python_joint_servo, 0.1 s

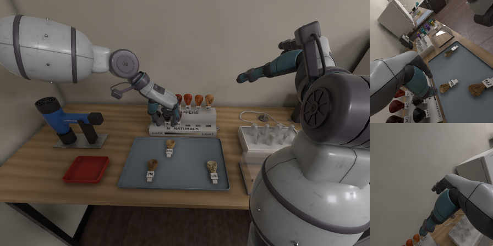R joints 62 -12 -17 139 -7 -89 60, 672 25 401, 62 68 -39, 79 -52 33, 119, tips 21 -14 152, 30 130 154, 6 130 155. L joints -16 113 35 115 118 -38 -41, 646 307 140, 9 5 -99, -41 91 1, 18, tips 21 -31 153, 23 -85 155, 8 -54 93. Torso joints 399. Camera 226 36 540, 71 32 -63, 42 -91 0
right.servo_j([1.074, -0.208, -0.290, 2.421, -0.122, -1.547, 1.043])
right.gripper.move(0.119)
right.move_thumb(0.021, -0.014, 0.152)
right.move_index(0.030, 0.130, 0.154)
right.move_middle(0.006, 0.130, 0.155)
left.servo_j([-0.279, 1.971, 0.607, 2.008, 2.059, -0.658, -0.716])
left.gripper.move(0.018)
left.move_thumb(0.021, -0.031, 0.153)
left.move_index(0.023, -0.085, 0.155)
left.move_middle(0.008, -0.054, 0.093)
torso.move(0.399)

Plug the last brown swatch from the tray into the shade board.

right.servo_j([1.074, -0.208, -0.291, 2.420, -0.123, -1.546, 1.043])
left.servo_j([-0.321, 1.921, 0.620, 1.994, 2.210, -0.777, -0.765])
left.move_thumb(0.021, -0.030, 0.153)
